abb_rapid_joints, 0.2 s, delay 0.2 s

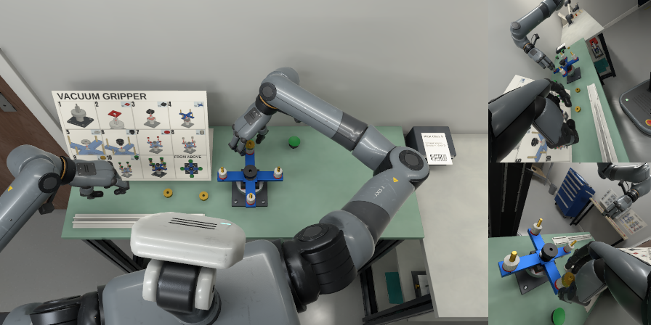R joints 38 67 -39 107 109 -79 -70, 490 -205 153, 1 0 -100, -31 95 -1, 40, tips 17 19 124, 26 75 125, 6 75 125, -13 40 65. L joints 15 76 -15 133 102 -69 -37, 418 184 207, -1 0 -100, -9 100 0, 13, tips 17 -26 108, 26 -67 109, 6 -44 75, -13 -41 66. Torso joints 749. Camera -39 -46 1141, 43 -12 -89, -25 -97 0
T_ROB_R: MoveAbsJ [38.4,67.1,-39.2,106.9,109.3,-78.6,-69.6], vmax, fine, tool0;
T_ROB_R: g_MoveTo 39.8;
T_ROB_R: Set_thumb [16.9,18.6,123.7];
T_ROB_R: Set_index [26.1,74.5,124.5];
T_ROB_R: Set_middle [5.6,75.1,124.7];
T_ROB_R: Set_ring [-13.1,40.3,65.3];
T_ROB_L: MoveAbsJ [14.8,75.7,-14.8,133.3,102.0,-68.9,-36.9], vmax, fine, tool0;
T_ROB_L: g_MoveTo 12.9;
T_ROB_L: Set_thumb [16.7,-25.9,107.9];
T_ROB_L: Set_index [25.8,-66.7,108.9];
T_ROB_L: Set_middle [5.6,-43.9,74.7];
T_ROB_L: Set_ring [-13.1,-40.6,66.3];
Set_torso [749.0];

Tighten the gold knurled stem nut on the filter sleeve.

T_ROB_R: MoveAbsJ [35.0,71.2,-36.8,108.4,111.6,-78.6,-72.5], vmax, fine, tool0;
T_ROB_R: g_MoveTo 40.2;
T_ROB_R: Set_thumb [17.0,18.2,123.7];
T_ROB_R: Set_index [26.3,74.3,124.6];
T_ROB_R: Set_middle [5.6,75.1,124.2];
T_ROB_R: Set_ring [-13.2,40.4,66.5];
T_ROB_L: MoveAbsJ [14.8,75.8,-14.8,133.5,101.9,-68.8,-36.6], vmax, fine, tool0;
T_ROB_L: Set_index [25.5,-66.8,109.3];
T_ROB_L: Set_middle [5.6,-43.5,74.2];
T_ROB_L: Set_ring [-13.4,-40.6,65.8];
